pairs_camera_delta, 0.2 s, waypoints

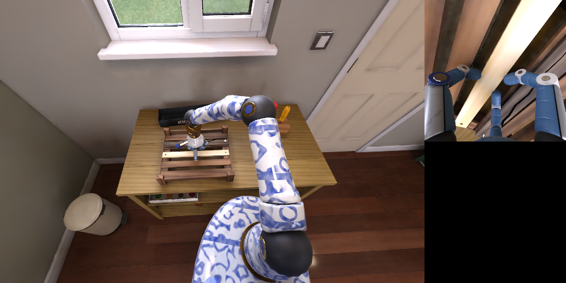R -87 60 903, -1 64 77, -5 -77 64, 38, tips 0 -35 135, 20 13 131, -19 13 131. Base. Camera 810, 0 -58 -82

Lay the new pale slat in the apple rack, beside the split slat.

position x=+4 y=+1 z=+1 rotation rx=+0.1 ry=+0.1 rz=-0.1 grip=-15 thumb thumb_x=+0 thumb_y=+8 thumb_z=-2 index index_x=+1 index_y=-5 index_z=-1 middle middle_x=-1 middle_y=-5 middle_z=-1 | base forward=+0 left=+0 turn_left=+0.0
